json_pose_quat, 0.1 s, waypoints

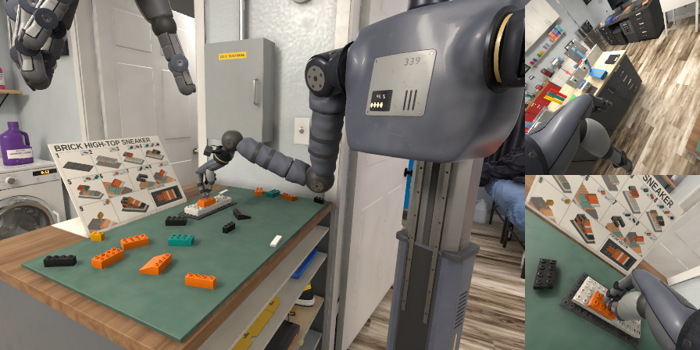R 253 -620 80, 0 0 -100, 44 -90 0, 0, tips 15 46 123, 24 50 125, 6 52 125, -10 40 61, -21 40 55. L 606 53 398, 0 0 -100, -100 0 0, 96, tips 15 12 123, 21 -106 124, 4 -106 125, -13 -107 122, -28 -104 102. Base. Camera 651 352 371, -54 -82 -21, -84 54 2
{"right": {"position": [0.253, -0.620, 0.080], "rotation": [0.002, -0.974, -0.224, -0.003], "gripper": 0.000, "thumb": [0.015, 0.046, 0.123], "index": [0.024, 0.050, 0.125], "middle": [0.006, 0.052, 0.125], "ring": [-0.010, 0.040, 0.061], "little": [-0.021, 0.040, 0.055]}, "left": {"position": [0.606, 0.053, 0.398], "rotation": [0.000, 0.707, -0.707, 0.000], "gripper": 0.096, "thumb": [0.015, 0.012, 0.123], "index": [0.021, -0.106, 0.124], "middle": [0.004, -0.106, 0.125], "ring": [-0.013, -0.107, 0.122], "little": [-0.028, -0.104, 0.102]}, "base": [0.000, 0.000, 0.000]}

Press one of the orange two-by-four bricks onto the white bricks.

{"right": {"position": [0.253, -0.620, 0.077], "thumb": [0.016, 0.045, 0.123], "index": [0.025, 0.049, 0.125], "ring": [-0.010, 0.042, 0.060]}, "left": {"position": [0.606, 0.054, 0.398]}}
